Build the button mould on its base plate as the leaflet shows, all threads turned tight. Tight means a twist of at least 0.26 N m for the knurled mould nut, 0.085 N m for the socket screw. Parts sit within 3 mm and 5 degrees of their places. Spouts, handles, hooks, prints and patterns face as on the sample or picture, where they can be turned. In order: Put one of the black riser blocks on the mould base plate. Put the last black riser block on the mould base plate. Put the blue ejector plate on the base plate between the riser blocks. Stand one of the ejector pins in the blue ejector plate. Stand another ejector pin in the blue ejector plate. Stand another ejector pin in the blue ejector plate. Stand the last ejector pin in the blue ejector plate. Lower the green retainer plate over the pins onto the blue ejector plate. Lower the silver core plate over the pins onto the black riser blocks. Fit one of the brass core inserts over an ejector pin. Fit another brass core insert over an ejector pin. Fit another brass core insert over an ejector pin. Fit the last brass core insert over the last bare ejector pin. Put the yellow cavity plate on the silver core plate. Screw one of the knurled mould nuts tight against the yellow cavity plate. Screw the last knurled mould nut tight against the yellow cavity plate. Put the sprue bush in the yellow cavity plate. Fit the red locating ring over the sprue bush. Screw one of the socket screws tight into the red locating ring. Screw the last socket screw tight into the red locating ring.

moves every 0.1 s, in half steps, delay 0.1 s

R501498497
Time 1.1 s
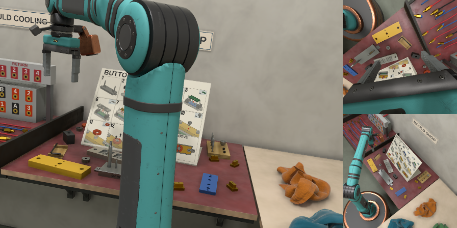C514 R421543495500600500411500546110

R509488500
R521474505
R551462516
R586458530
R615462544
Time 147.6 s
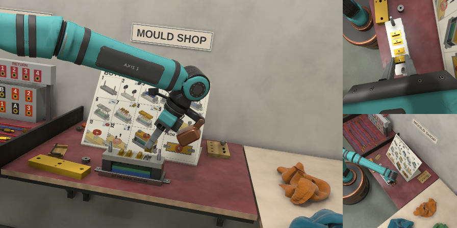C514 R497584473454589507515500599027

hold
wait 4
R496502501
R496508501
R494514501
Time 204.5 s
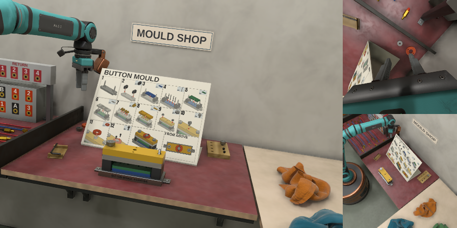C514 R417567570500600500441500581048

R500626497
R501620498
R501610498
R500586497
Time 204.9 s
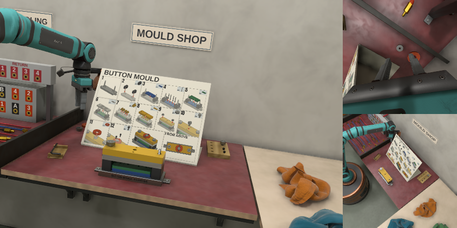C514 R417587570500600500441500581048

R500562497
R500536497
hold
hold
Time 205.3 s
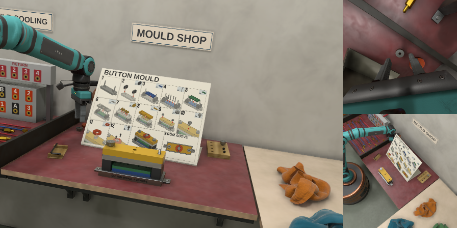C514 R417599570500600500441500581048

hold
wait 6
R501512498
R501526498
R501542498
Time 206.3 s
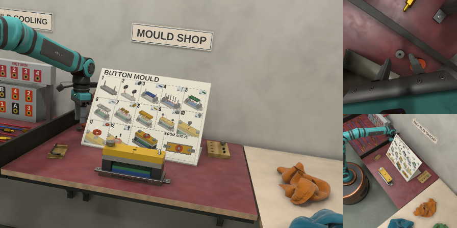C514 R417600570500600500441500581048

R500548497
R500544497
R500534497
hold
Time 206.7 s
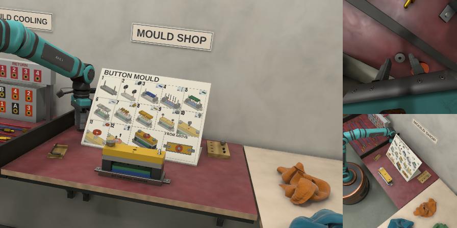C514 R418608570500600500441500581048

hold
hold
hold
R500498497500500500460
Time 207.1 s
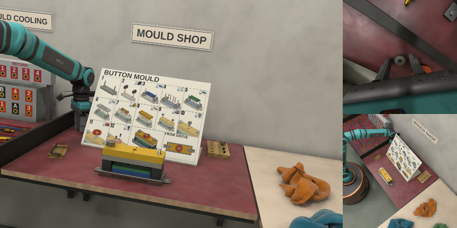C514 R418610570500600500441500581048

R500498497500500500460
R498498499500500500460
R498498499500500500473
hold
hold
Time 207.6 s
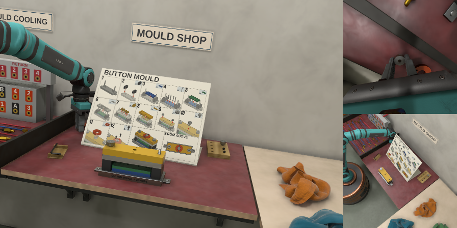C514 R417610570500600500441500581027

R500478497
R500452497
R501414498
R501382498
R500362497500498500500
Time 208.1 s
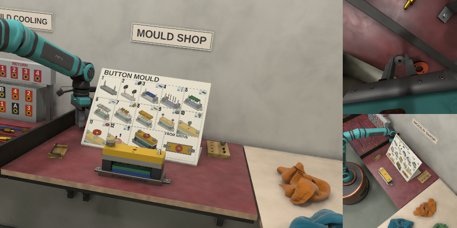C514 R417603570500600500441500581027

R498352493500494500500
R491354478500476500500
R484362458500456500500
R475390437500434500500
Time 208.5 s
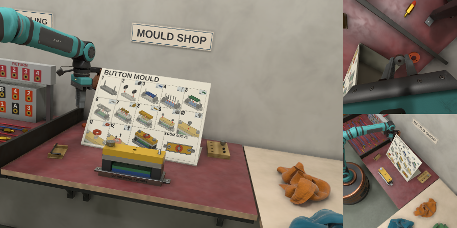C514 R417579568500600500434500575027

R470422420500418500500
R466452411500406500500
R468474407500402500500
R476488405500400500500
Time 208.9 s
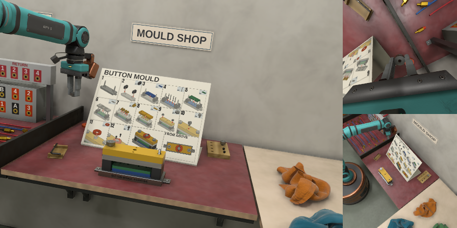C514 R412569556500600500407500538027

R488496401500400500500
R506500397498400501500
R527502390498400500500
R551504389500402500500
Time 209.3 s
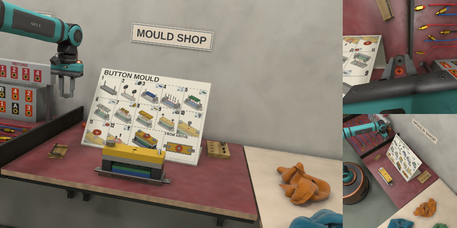C514 R411569543500600500400500492027

R575506386500406500500
R593506391500416500500
R607508396498424499500
R617508403498434499500
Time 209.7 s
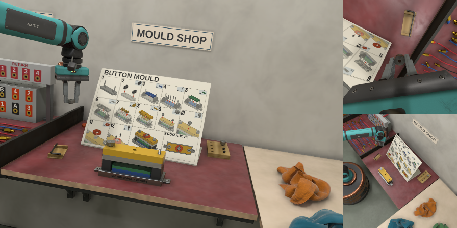C514 R422570526500600501416500446027

R625508410498442499500
R628506414498448499500
R628508416499450499500
R630508418499450498500
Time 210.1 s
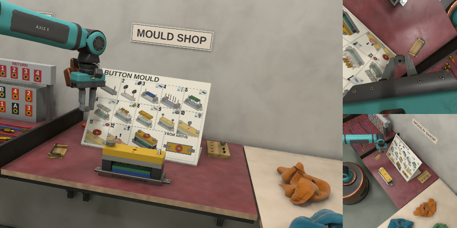C514 R441572512500600500437500423027

R631508417499452498500
R630508418499452498500
R631508418499452498500
R629508418499452498500
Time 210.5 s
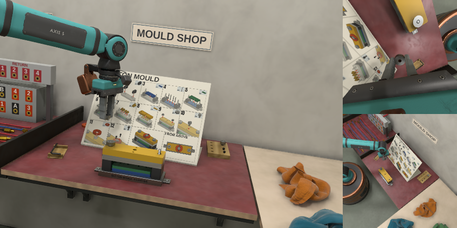C514 R461573500500600500459500409027

R630508418499452498500
R631508419499452498500
R631508419499452498500
R628510419500452498500
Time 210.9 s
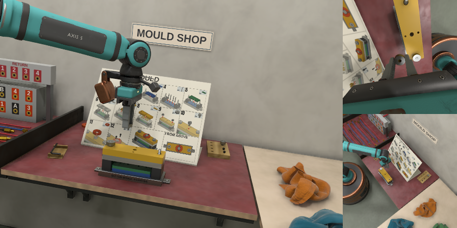C514 R480575488500600501483501401027

R627512422498452498500
R613516430498458498500
R596522441498464498500
R566526457500476500500
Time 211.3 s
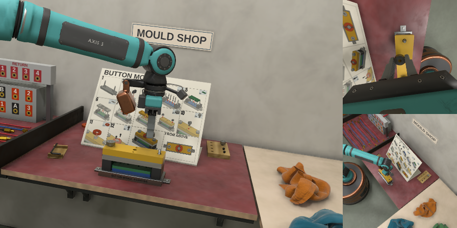C514 R499577476500600500508500400027

R539526476500486500500
R518518488
hold
R500502498
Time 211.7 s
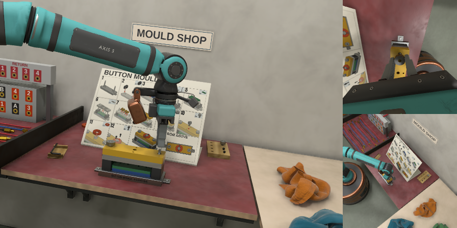C514 R506581472499600500516500401027

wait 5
R496496499
hold
hold
R496502499
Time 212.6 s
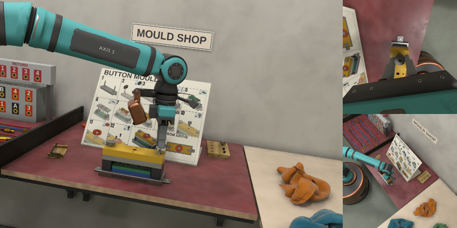C514 R506582472500600500516500401027

R496506499
R496510499
R496512499
R496512499
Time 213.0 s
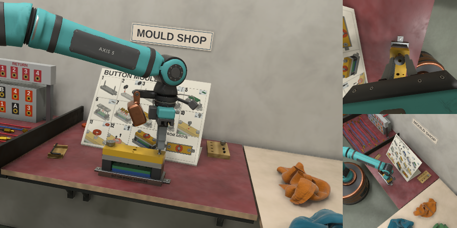C514 R506583472500600500516500401027

R496512499
R498512500
R498512500
hold
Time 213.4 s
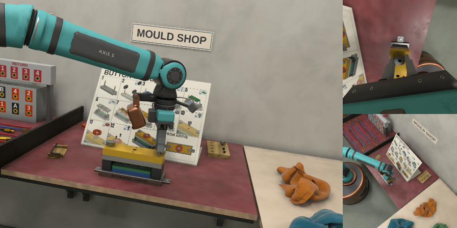C514 R506586472500600500516500401027

hold
hold
R498498500500544500500
R498498500500590500500
R498498498498630500500
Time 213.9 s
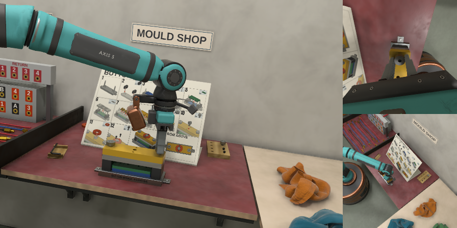C514 R506586472500600500513500401027

R498498498498648500500
R498498498500654500500
R497498497500656500500
R496498498500656500500
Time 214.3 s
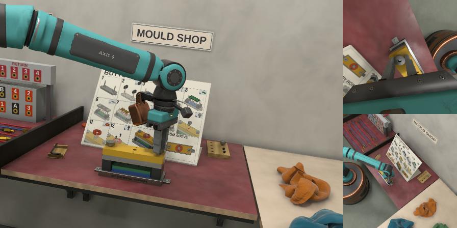C514 R506586472500600500445500417027

R497498497499656501500
R497498498499656502500
R497498497499656502500
R496498497500656500500
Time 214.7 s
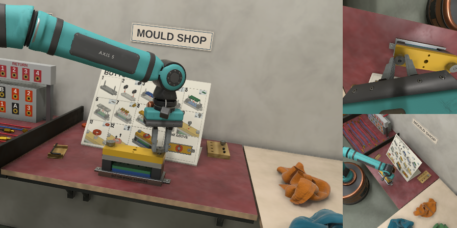C514 R506586472500600501401500484027

R496498496500656500500
R495498497500656500500
R494498496501656502500
R495498497501658502500
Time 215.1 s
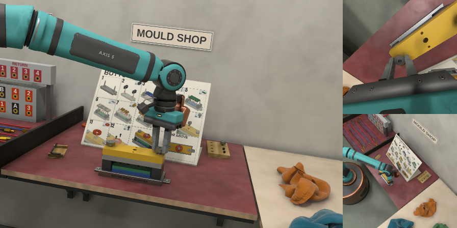C514 R506586472501600500421500562027

R494498498500658503500
R495498497499656502500
R494498498500656500500
R494498498500656500500
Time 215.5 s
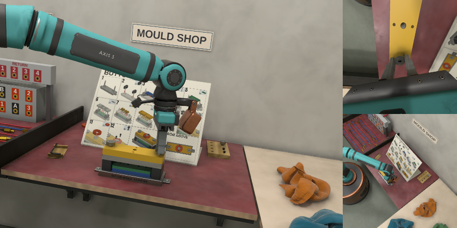C514 R506587472501600500493500600027

R494498499500656500500
R493498498502656499500
R495498499502656499500
R494498500503656500500
